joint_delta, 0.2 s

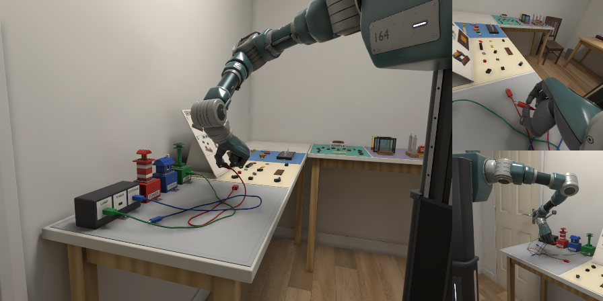R joints 70 69 -112 110 -106 99 48, 282 -402 93, 7 -42 -90, -99 -16 0, 2, tips 19 34 107, 18 56 109, 7 45 63, -10 43 56, -22 42 51. Torso joints 830. Base. Camera 524 428 281, -27 -95 -15, -96 27 1

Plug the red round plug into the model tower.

R530443464501437509431498t500506497i501495497m500500500r500500501l500500500 T497 B500500500
